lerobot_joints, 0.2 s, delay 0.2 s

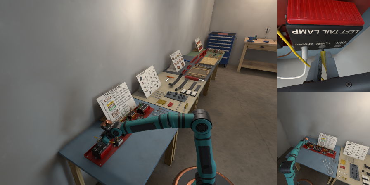R joints 13 8 102 2 24 -2, 866 -180 918, 70 -15 -70, 21 98 0, 11. Base. Camera 584 721 1859, -2 -87 -49, -100 4 -1
{"j1.pos": 12.8, "j2.pos": 8.3, "j3.pos": 101.6, "j4.pos": 1.6, "j5.pos": 24.1, "j6.pos": -1.8, "grip.pos": 10, "forward.pos": 0.0, "left.pos": 0.0, "turn_left.pos": 0.0}

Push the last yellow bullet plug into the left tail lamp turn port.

{"j1.pos": 12.9, "j2.pos": 8.7, "j3.pos": 102.5, "j4.pos": 2.8, "j5.pos": 22.8, "j6.pos": -3.6, "grip.pos": 0, "forward.pos": 0.0, "left.pos": 0.0, "turn_left.pos": 0.0}
